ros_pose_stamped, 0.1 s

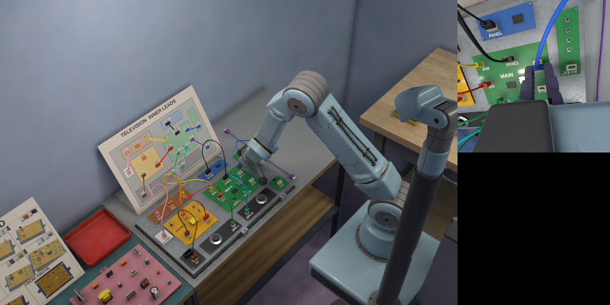R 587 77 87, 55 1 -84, 0 -100 -1, 15. Base. Camera -267 877 1343, 53 -46 -71, -71 -70 -7
pose: {position: {x: 0.5872, y: 0.0767, z: 0.0868}, orientation: {x: -0.958, y: -0.001, z: -0.286, w: 0.006}}
gripper: {position: 0.0151}
base: {forward: 0.0000, left: 0.0000, turn_left: 0.000}

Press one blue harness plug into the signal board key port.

pose: {position: {x: 0.5911, y: 0.0805, z: 0.0736}, orientation: {x: -0.948, y: 0.001, z: -0.318, w: 0.005}}
gripper: {position: 0.0000}
